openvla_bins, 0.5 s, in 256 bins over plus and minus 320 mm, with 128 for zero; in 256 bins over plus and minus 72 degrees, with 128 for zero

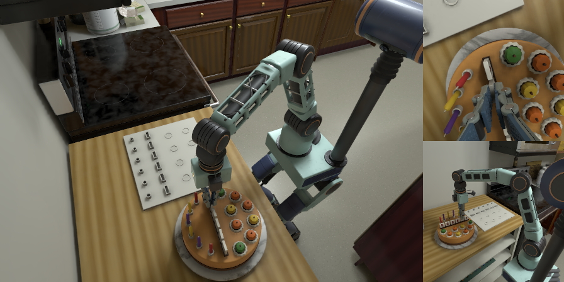R -2 178 843, -1 67 74, 96 -20 19, 7. Base. Camera 1759, 1 -66 -75

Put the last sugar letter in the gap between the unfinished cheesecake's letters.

128 130 131 128 128 128 12 128 128 128
